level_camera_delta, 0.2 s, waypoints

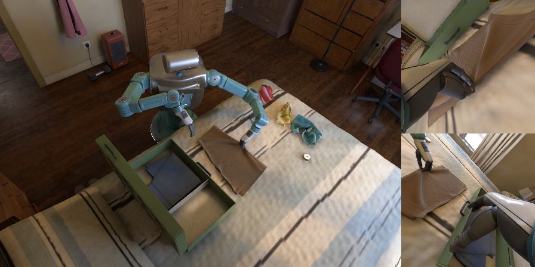R 3 1182 950, 0 100 0, 67 0 -74, 96, tips 16 -10 124, 21 103 125, 4 103 126. L 394 1382 992, 0 100 0, 72 0 70, 0, tips 16 -43 123, 21 -58 124, 4 -52 126. Base. Camera 1409, 6 79 61, 100 -7 0

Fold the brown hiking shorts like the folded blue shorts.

R500500500t500501500i500500500m500500500 L504500504500500500500t500492497i500504498m501506497 B500500500
